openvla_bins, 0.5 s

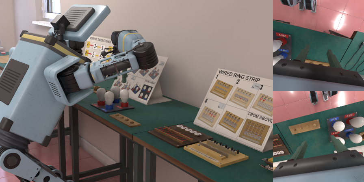R -86 -63 1965, -1 97 25, -54 -21 81, 80. L -351 -76 2282, 0 97 24, -54 -20 82, 60. Base. Camera 603, 1 -97 -24

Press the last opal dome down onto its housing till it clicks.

131 133 124 128 128 128 186 128 128 128 128 128 128 139 128 128 128
